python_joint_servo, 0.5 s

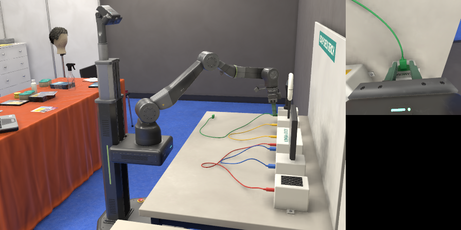R joints -30 62 36 -4 75 33, 737 305 861, 15 0 -99, 3 100 1, 33. Torso joints 350. Base. Camera 690 -1828 1472, -24 93 -28, 97 25 -3
arm.servo_j([-0.532, 1.081, 0.622, -0.074, 1.310, 0.578])
arm.gripper.move(0.033)
torso.move(0.350)
base.move(0.000, 0.000, 0.000)

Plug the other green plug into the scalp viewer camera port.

arm.servo_j([-0.600, 0.863, 0.983, -0.025, 1.181, 0.263])
arm.gripper.move(0.026)
